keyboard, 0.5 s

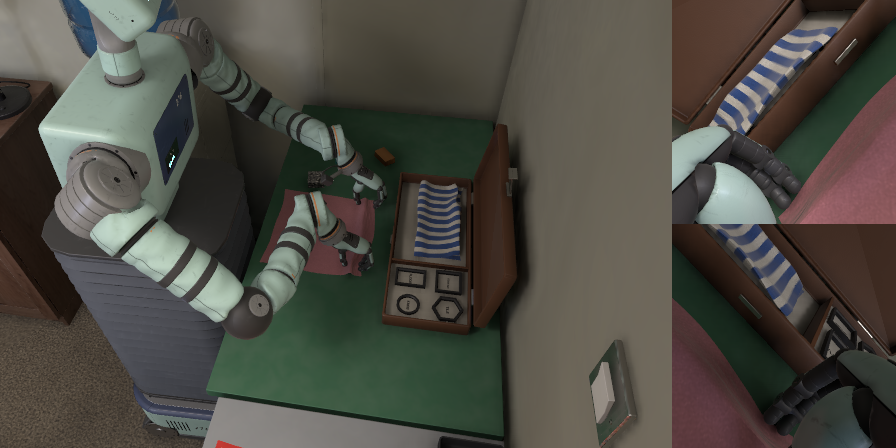R 32 1012 780, 0 100 0, 98 0 -19, 24, tips 12 12 105, 18 48 105, 4 49 105. L 71 1012 977, 0 100 0, -98 0 19, 30, tips 12 -10 104, 18 -54 106, 4 -52 106. Base. Camera 1025, -1 75 67, 100 2 0

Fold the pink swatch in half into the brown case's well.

R> x11 index 0 -7 -1 middle -1 -7 1 L> x7 index 0 7 0 middle 0 -2 -1
